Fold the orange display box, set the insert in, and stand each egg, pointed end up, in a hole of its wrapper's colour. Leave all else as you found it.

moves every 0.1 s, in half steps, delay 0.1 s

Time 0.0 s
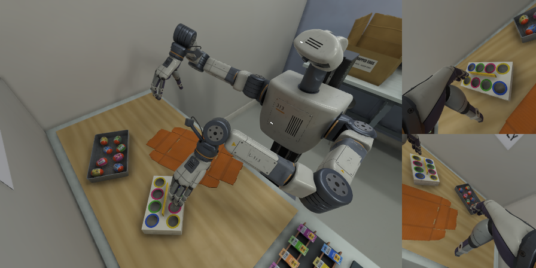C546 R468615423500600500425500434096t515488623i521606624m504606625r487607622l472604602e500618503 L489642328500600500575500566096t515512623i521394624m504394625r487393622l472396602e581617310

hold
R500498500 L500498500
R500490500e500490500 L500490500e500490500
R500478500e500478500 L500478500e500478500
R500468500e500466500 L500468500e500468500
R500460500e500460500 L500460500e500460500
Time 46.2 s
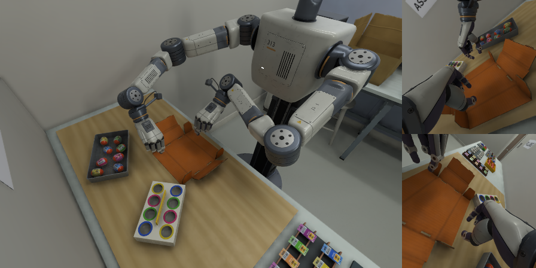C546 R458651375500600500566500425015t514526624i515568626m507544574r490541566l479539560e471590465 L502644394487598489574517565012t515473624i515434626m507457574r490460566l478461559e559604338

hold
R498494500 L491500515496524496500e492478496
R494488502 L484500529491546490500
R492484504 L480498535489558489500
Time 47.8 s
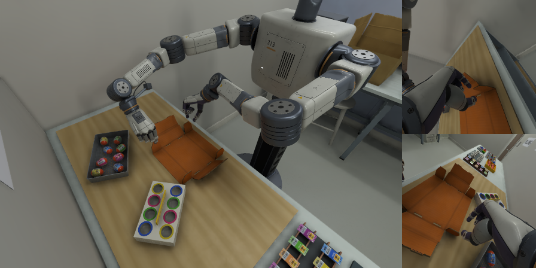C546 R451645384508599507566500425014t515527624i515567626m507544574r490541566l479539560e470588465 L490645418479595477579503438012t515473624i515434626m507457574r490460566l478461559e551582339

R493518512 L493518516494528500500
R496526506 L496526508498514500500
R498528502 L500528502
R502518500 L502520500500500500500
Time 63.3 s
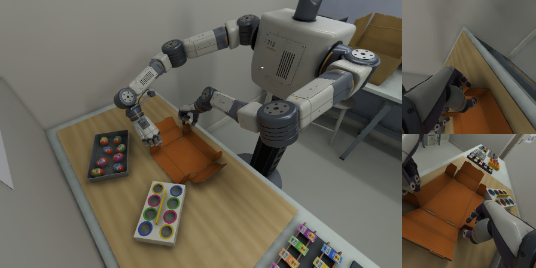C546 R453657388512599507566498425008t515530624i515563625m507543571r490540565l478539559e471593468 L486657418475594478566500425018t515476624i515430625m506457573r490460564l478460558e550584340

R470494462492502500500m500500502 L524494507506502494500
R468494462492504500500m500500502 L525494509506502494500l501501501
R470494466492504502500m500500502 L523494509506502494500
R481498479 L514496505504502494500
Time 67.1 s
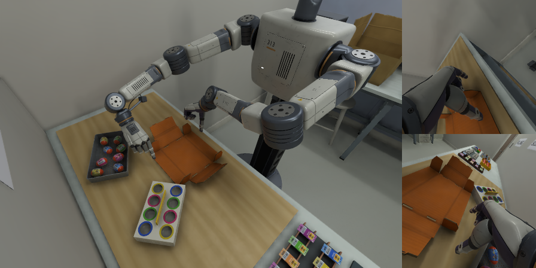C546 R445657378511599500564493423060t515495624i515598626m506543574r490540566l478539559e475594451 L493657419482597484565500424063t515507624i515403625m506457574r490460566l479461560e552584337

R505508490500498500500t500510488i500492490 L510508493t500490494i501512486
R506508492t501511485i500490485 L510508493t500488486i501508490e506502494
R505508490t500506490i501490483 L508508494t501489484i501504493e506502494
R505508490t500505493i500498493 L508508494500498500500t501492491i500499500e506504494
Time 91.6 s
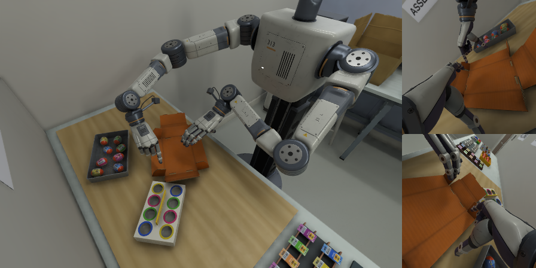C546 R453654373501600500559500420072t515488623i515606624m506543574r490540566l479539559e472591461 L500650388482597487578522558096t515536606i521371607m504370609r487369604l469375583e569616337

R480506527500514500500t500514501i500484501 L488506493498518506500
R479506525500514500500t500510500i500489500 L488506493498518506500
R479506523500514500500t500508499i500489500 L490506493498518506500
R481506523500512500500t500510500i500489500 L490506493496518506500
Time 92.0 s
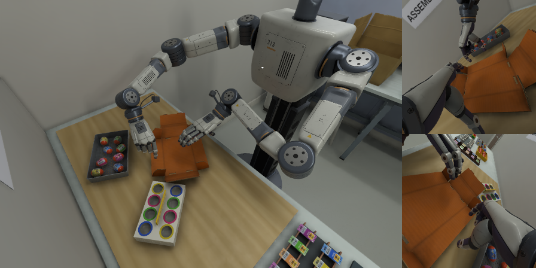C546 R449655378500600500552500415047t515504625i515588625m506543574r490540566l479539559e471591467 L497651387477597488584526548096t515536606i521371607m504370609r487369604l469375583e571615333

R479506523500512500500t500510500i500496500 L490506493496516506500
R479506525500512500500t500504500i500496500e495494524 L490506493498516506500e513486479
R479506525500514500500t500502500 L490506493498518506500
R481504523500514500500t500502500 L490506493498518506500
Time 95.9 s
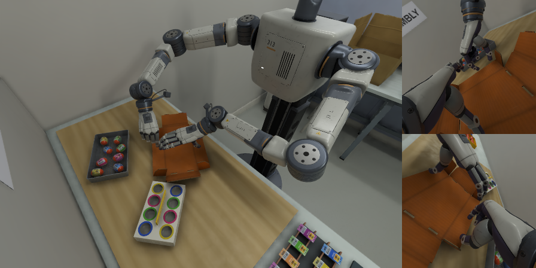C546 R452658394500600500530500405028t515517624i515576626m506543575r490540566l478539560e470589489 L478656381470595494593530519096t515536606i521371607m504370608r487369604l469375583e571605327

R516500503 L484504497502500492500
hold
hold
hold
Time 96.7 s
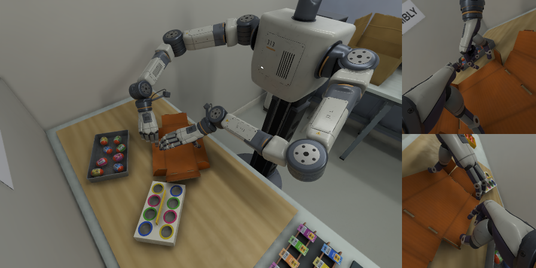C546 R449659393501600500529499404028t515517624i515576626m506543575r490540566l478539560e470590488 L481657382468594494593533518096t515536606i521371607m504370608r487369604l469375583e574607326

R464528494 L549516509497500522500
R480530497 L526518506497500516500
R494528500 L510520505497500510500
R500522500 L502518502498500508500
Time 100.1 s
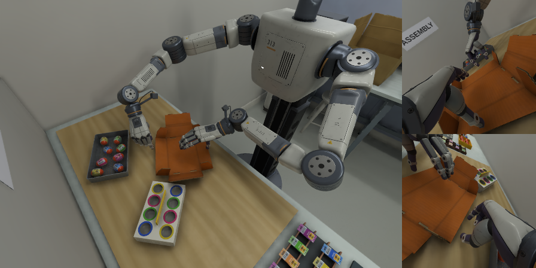C546 R446661392520598505527500404025t515519625i515574626m506543574r490540566l479539560e471593477 L495656384457590493589543515096t515520619i521396625m504396625r487395621l472396603e584611322

R488504497503502486500 L526502504502502494500t500492504r500501500
R494508498503502490500 L522510505t500496501i500503501m500501500
R498514500504500492500 L516514503500500496500t500483503i500509502m500506500l500499500
R500518500502500494500 L510518501500500496500t500493502i500502500m500501499
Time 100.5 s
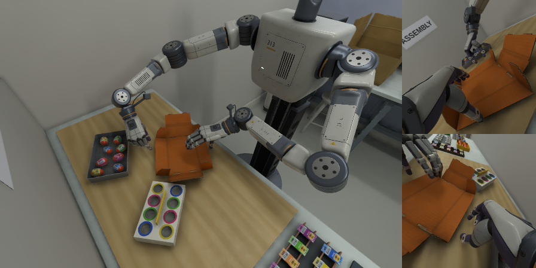C546 R444662391530595508526500404025t515519625i515574626m506543574r490540566l479539560e472595469 L500656385460592494590540515096t515512623i521399626m504398626r487398621l472399604e586611320

R498520500502500494500 L506518502502500494500t500480504i500508501m500505500
R500520500 L506520502502500494500t500504500i500494499m500497500
R500518500502500496500 L506518502
R500510500 L506512502500500498500
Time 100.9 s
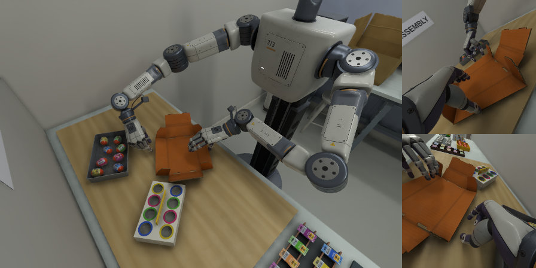C546 R444666391534594509527500404025t515519625i515574626m506543574r490540566l479539560e473598464 L502660385464593494592537515079t515497627i521405627m504402625r487398622l472399604e587613321

R500504500
L500500500
hold
hold
R506502500 L492504498
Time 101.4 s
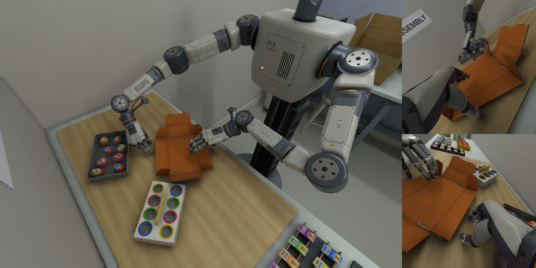C546 R444667391535593510527500404025t515519625i515574626m506543574r490540566l479539560e474599462 L503662385464593494592536515093t515508624i521400626m504399625r487398622l472399604e587613321

R512502501 L484506497
R518502503 L478506497e486492503
R522498505 L474502496
R524494505 L474498496
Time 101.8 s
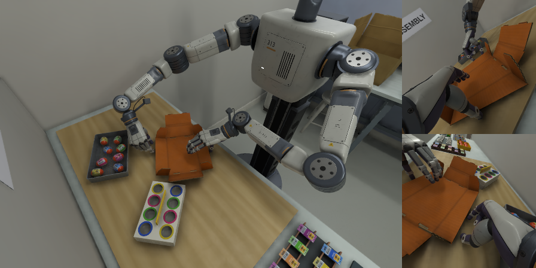C546 R446667392535593510527500404025t515519625i515574626m506543574r490540566l479539560e473599465 L500663385464593494592536515094t515508624i521400626m504399625r487398622l472399604e586613322

R526492504 L476494495
R528490502i501501500e494490528 L476490495t501492503
R526488502e493488522 L478488495t501486505
Ri502502500 L484490495t502481507
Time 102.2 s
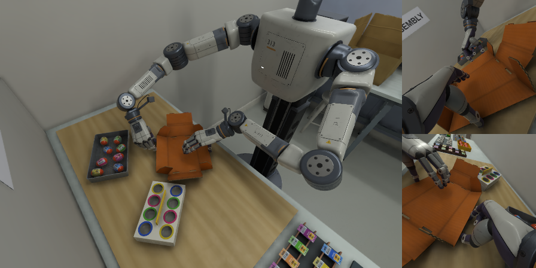C546 R450666393534593509525500403024t515519625i514573625m506543574r490540566l479539560e472597472 L496662384465594494592535515096t513521619i521400626m504399625r487398622l472399604e583611322

R514500499 L490494497t503475508
Lt503472509
Lt503469509
Ri502503501 Lt504468508
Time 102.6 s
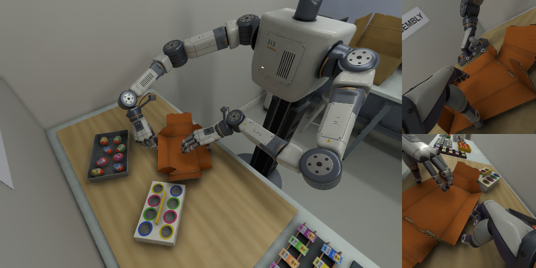C546 R452664393535593509525500403024t515519625i514573625m506543574r490540566l479539560e472596474 L495661384466594495593535515096t514521618i521400626m504399625r487398622l472399604e582611322

Ri500501500 Lt500501500
R498500500i499499500 L504500502t499512498
R490504499 L514502503t498515497
R480508495 L522506503t499508498
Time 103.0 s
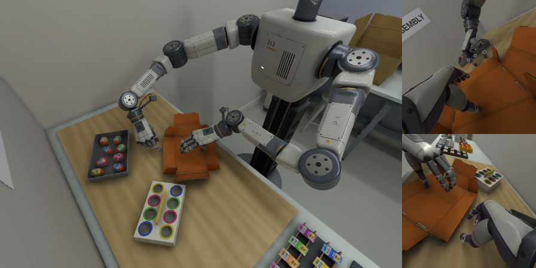C546 R453665393535593510526500404026t515519625i516575626m506543574r490540566l479539560e472597473 L494661384465593494592536515085t516500626i521400626m504399625r487398622l472399604e582611323

R474510494 L528508502
R474510494 L530504504500502498500
R476508495 L532494506498506496500
R478506497 L533484508496514494500t500502500e507474480
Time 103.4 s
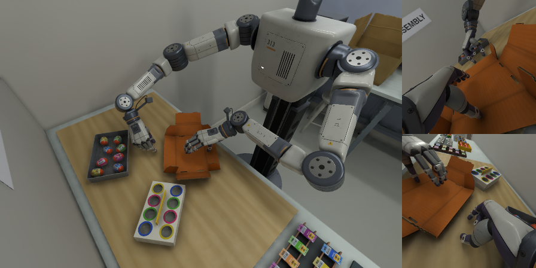C546 R448666392535593510527500404025t515519625i515575626m506543574r490540566l479539560e473598467 L499662384465593494592536515092t515506625i521400626m504399625r487398622l472399604e585612322

R486502499 L529468508491528488500
R494500498 L523456509489542481500
L519448511487548477500t500499500
R498500500 L515450511489546479500e479398475
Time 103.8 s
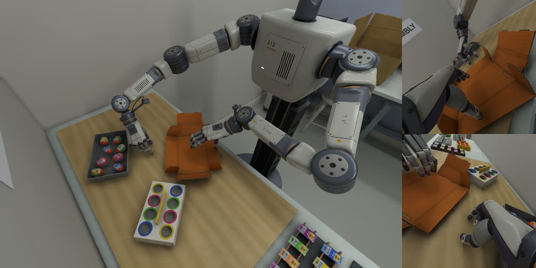C546 R445667391535593510527500404025t515519625i515575626m506543574r490540566l479539560e474598463 L506656386471596495596528495094t515508624i521400626m504399625r487398622l472399604e585603316

L508468508493528486500
L502488502498510494500
L502500500
hold
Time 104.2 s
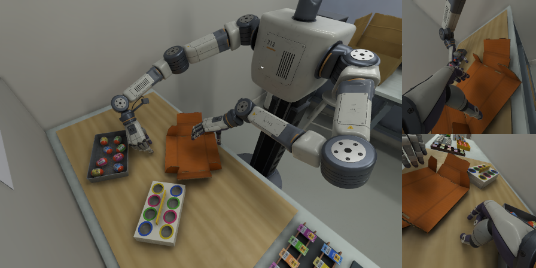C546 R444667391535593510527500404025t515519625i515575626m506543574r490540566l479539560e474598462 L508649388480598495595517474093t515507624i521400626m504399625r487398622l472399604e582589313

hold
Lt500501500i499498499m500508499r500503500
Lt500502500i497496499m500533491r500524499l501510504
Lt500504499i496495498m501552469r501552481l504539503
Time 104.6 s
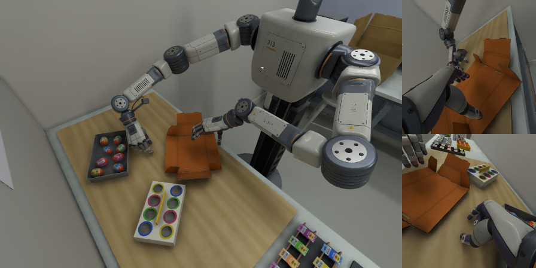C546 R445667391535593510527500404025t515519625i515575626m506543574r490540566l479539560e474598462 L508649388480598495595518474093t515508624i520400626m504400625r487398622l472399604e583589313

Lt500504499i496494498m502546454r502556456l507560481
Lm502524460r503536451l506549458
Lr501512468l502523458
Lm501501493r501501488l500502475
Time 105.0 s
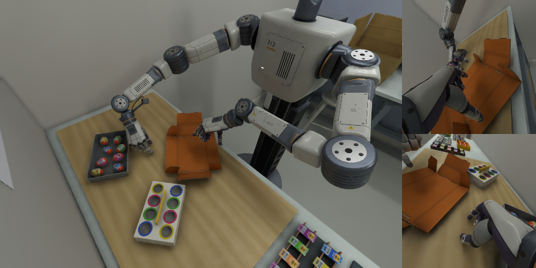C546 R444667391535593510527500404025t515519625i515575626m506543574r490540566l479539560e474598462 L508649388480598495595518474072t515512623i516395624m506455582r489459582l478459588e583589313

Lr500500497l500499490
R502500502 L504500502498506500500t500494501i499507501m500500499r500499495l501500494
R510500503500502500500 L517502509492528500500t500488501i499512501l501500497
R521500509500504500500 L533506516486548501500t500486501i500512501
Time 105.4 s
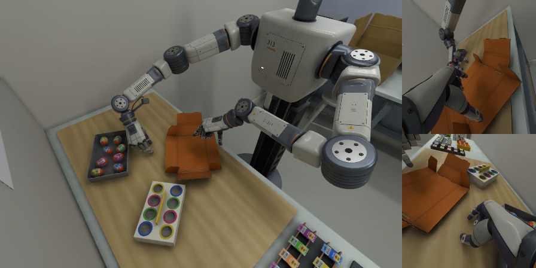C546 R445667391535593510527500404025t515519625i515575626m506543574r490540566l479539560e474598463 L509649388480598495594517472069t515511623i515398625m507456575r490460569l478461561e583589313

R525500511500504500500 L541506520482558501500t500493502i500503501m500500499l500500499
R527500510500504500500 L541506520482560501500t501476500i501520500m500500497r500500497l500500498e494438494
R525500509500506500500 L541506520482560501500t500493500i500505500m500500499r500500499l500500499e484430501
R525500511500506500500 L541508520482560499500t501477498i501521498m500500498r500500498l500500499
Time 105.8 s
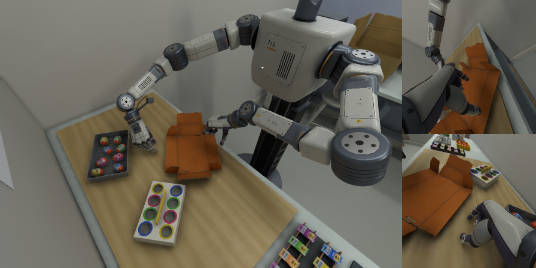C546 R449667393535593509524500403025t515519625i515575626m506543574r490540566l479539560e472598471 L516650391476597491577513437047t515496626i515411628m506456573r490460566l479461559e583580311

R525500511500506500500 L541508520482562501500t502466491i503533490m500500497r500500497l501499498
R523500509 L535512516484560503500t500511499i500490498m500500502r500500501l500500501
R516500507 L527526510486558507500i499477500m500500502
R510500503498502500500e497496512 L516540503488554509500m500500503r500500502
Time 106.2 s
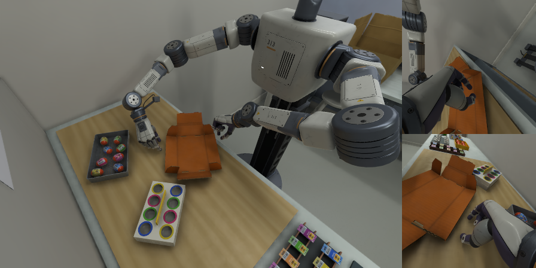C546 R454667395535593508520500402025t515519625i515575626m506543574r490540566l479539560e472598479 L524652395470595490542504409004t516467622i517439623m506456571r490460563l479460557e578565313

Re496494506 L506552500493546510500r500500501
L498552498496530508500
L496552500500514504500
L496544500
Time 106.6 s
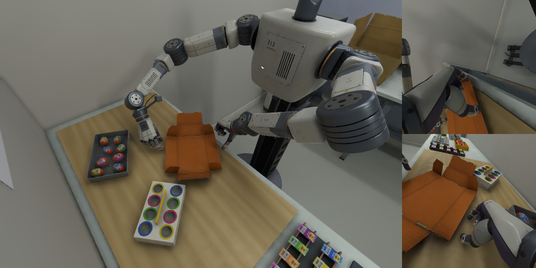C546 R456667396535593507519500402025t515519625i515575626m506543574r490540566l479539560e472597481 L525662396462592496511500401049t515496624i515410625m506456574r490460566l478461559e572563318

L498526500
L498508500500500500500
hold
hold
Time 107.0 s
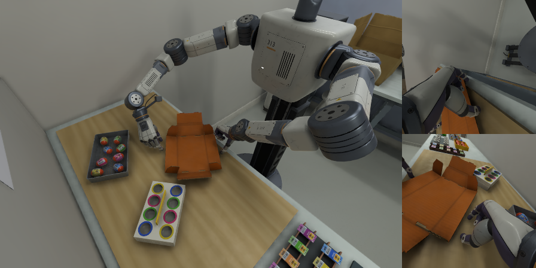C546 R456667395535593506519500402025t515519625i515575626m506543574r490540566l479539560e472597481 L525668396461592497509500400049t516497624i515410625m506456574r490460566l478461559e571569318

R506502500 L496502498496498502500
R512502499 L490504499494496506500
R516502501 L486502499
R520500501 L484500499498500502500
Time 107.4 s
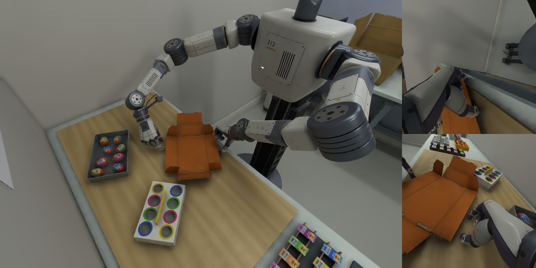C546 R457667395535593507519500402025t515519625i515575626m506543574r490540566l479539560e472597481 L524668396459591494510498401049t515497624i515410625m506456574r490460566l478461559e571570318

R520498503 L484500499
R522496503 L486498499502502502500t499500500
R518498501502498498500
Lt496499500
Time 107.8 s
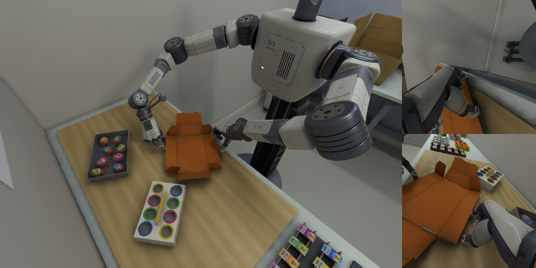C546 R460667396535594506518499402025t515519625i514575625m506543574r490540566l479539560e472596484 L521668396459591494510498400050t518498624i516410625m506456574r490460566l478461559e570569319

Ri502499500 Lt495498500i498500500
Lt494498500
R508500500 L492498498t494498500
R514494499i502500500 L486494497t493498500
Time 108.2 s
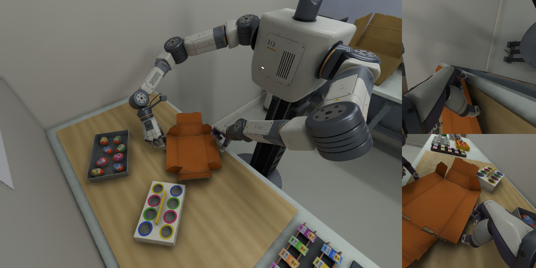C546 R461666396535593507518500402025t515519625i514574625m506543574r490540566l479539560e472596484 L521668396458591495510499400050t518497624i516409625m506456574r490460566l478461559e570570318

R518488501 L478486495i498501500
R522484503 L474480496t492499500
R526482502i502500501 L472478496
R526484502i503500501 L470476496t491499500
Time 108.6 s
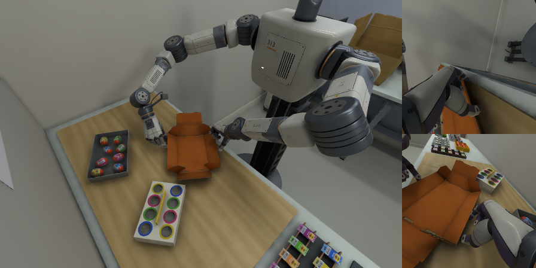C546 R462664396535593506518500402025t515519625i514574625m506543574r490540566l479539560e471595486 L519665395458591495510499400049t518497624i515410625m506456574r490460566l478461559e568566320

R526486502 L470478496t491499500
R518492501 L480488497
Lt492498499
L496498498t496499500i500502501
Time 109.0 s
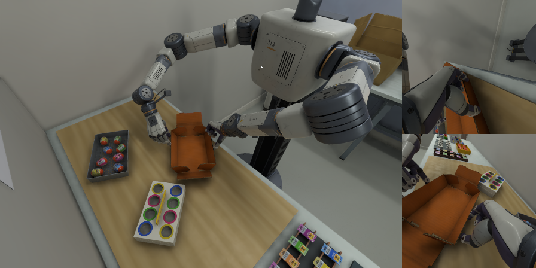C546 R466660396535593507518500402025t515519625i516574626m506543574r490540566l479539560e471593489 L515661395458591495510499401049t514497625i514410625m506456574r490460566l478461559e566561322

Lt500493500i501509500m500500499r500500499l501500499
R506502500i501501500 Lt502486500i502515500m500500497r500500497l501500497
R506502498500496500500 L492500500502498500500t501479499i502520498
R501498488498486506500 L482496505502490496500t500485499i501511499m500500497r500500497
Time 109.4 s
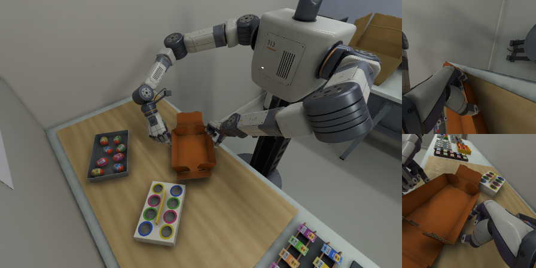C546 R466660396535593507519500402025t515519625i516573626m506543574r490540566l479539560e471593488 L514661395458591495510499401040t516492625i515418626m506456573r490460565l479461558e566560322

R501494478497476510500i500502500 L469492510504480492500t498496499i500499500m500500497r500500497l501499498
R498494472497470512500 L459490514503474490500t497505500i499491501m500500497l501499498
R498494470495468512500e495494452 L457492513503472490500t496509501i499489501m500500497r500500497l501499498
R498496470495466514500i500502500 L455494511503470490500t496509501i499491501m500500497l500500498
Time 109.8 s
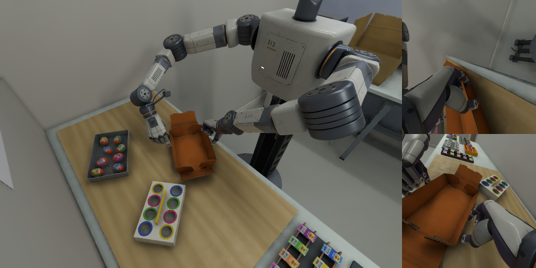C546 R465660393529595509531500405025t515519625i516573625m506543574r490540566l479539560e471594483 L510660396463593492522500403026t519482624i516425625m506456569r490460561l479460555e563561324

R498498470493464514500 L452494509505466490500t496507500i499493500r500499498l500499499
R498498472493466512500 L452496507505468488500t496506500i499494500m499500500r500498500
R501498476493468510500i501502500 L456498503505470490500m500500502r500499501l500500502e485510513
R503500484494474508500 L464498500504476492500t497505500i499495500m500500503r500500503e492520504
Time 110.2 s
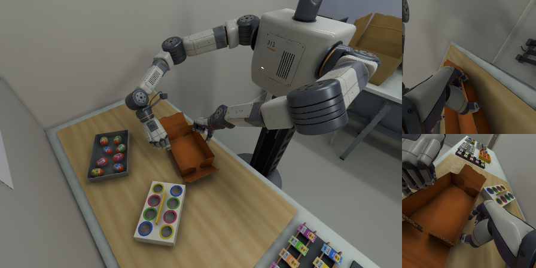C546 R463659387517598510552499415025t515519625i515574625m506543574r490540566l479539560e471593474 L502659399474596488543501410038t518490625i516417626m506456566r490459559l479459553e558561329

R501502488496482506500 L476498499502482496500m500500503l500501503e498522500
R493506486498490504500 L496500504i499496499m500500503r500500502e509530487
R481508485i502499500 L517504511500498500500r500500502e519548477
R473508482 L527506514t496503499m500500502l500500501
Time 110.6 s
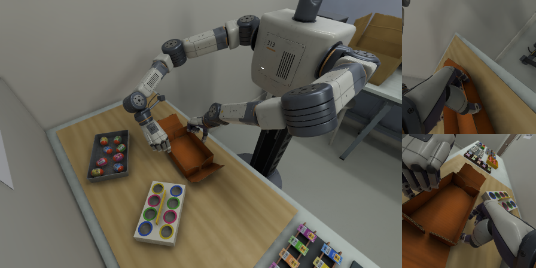C546 R462659384511599508562499422026t515519625i515576625m506543574r490540566l479539560e471593468 L498659400479597487554500416043t519493625i516414626m506456570r490459562l479460556e558566329

R473512482 L527510514
R475512483i500499501 L523510515
R479510485 L521508515i500499500m500500501r500500501l501501501
R481506487500500502500 L519502513
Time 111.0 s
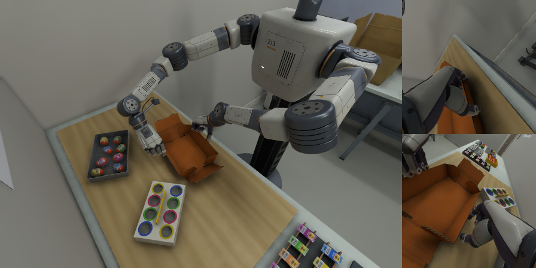C546 R457661380511599508563500422025t515519625i516575625m506543574r490540566l479539560e473594460 L503661403480597487554500416046t516495624i515412625m506456572r490459563l478460557e561574326

R485504487498504504500t500505500i499494500 L517490511502498498500t499501500i499498500m500500502r500500502l500500502
R489502489493510510500i499493500 L512466507502496498500m500500502
R497500490491510513500t500505500 L506458504502496498500t500501500i500499500l500500501
Ri500495499 L502474502502498498500
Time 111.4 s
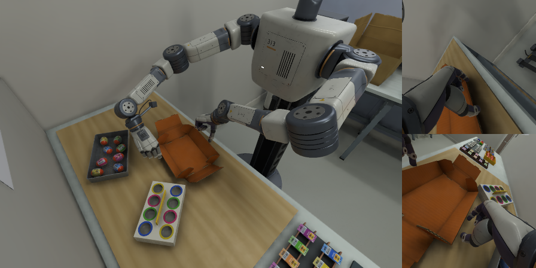C546 R454662377508599506560500420020t515522625i515571626m506543574r490540566l479539560e474595458 L506658405480597488555500417048t515496624i515410625m506456574r490459565l479461559e562574325

Rt501511498i502488497m500500498r500500498l500500499
Rt500502500i500499500m500501500r499500500l501500500
Rl501500500 L500500498
R500500498496504504500i499506501m500500501r500500501l500500501 L498482492504486500500
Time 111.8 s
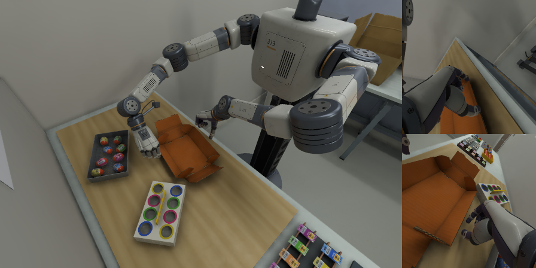C546 R453662376505600504558500419008t515530624i516562624m506543573r490540565l479539559e473595460 L507655405481598488556501417048t515496624i515410625m506456574r490459566l479461559e562572324

R500500496492508508500 L493464486508466502500
R502498496494508508500 L491466478510450503500
L489480475510442503500
R500500498 L486492471510438505500e520556493
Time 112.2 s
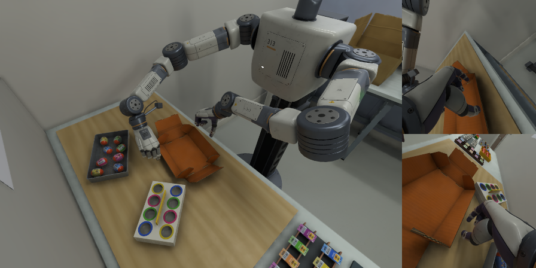C546 R453662376501600500555500416014t515526625i515567625m506543574r490540566l479539560e472595464 L506650403483598489572505431048t515496624i515410625m506456574r490459566l479461559e567576321

L484494473510438505500
L485494475510438505500
L487494475508438506500
L486494473508438506500e493540516
